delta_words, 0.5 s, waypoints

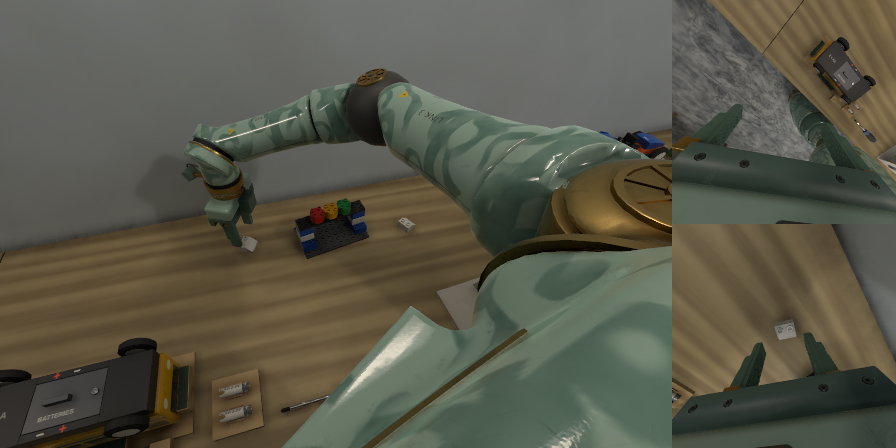R -205 533 429, 0 100 -1, 18 1 98, 54. L -488 173 -119, 0 100 0, 71 0 71, 110. Base. Head -45 50. Camera 600, 0 77 64, 100 0 0

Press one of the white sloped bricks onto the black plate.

R right 2 down 17 away 1 tipaway 0 L right 0 B500500500
